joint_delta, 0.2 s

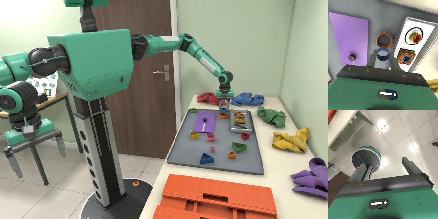R joints 14 86 -18 132 -95 90 -137, 382 -409 281, 0 0 -100, 0 -100 0, 110. L joints 55 88 -90 90 90 -55 -61, 408 656 83, 1 -1 -100, 88 47 0, 36. Torso joints 761. Base. Camera 1008 -503 640, -65 65 -39, 73 69 -7

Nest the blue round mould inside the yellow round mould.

L505460519389540476418497 B500500500
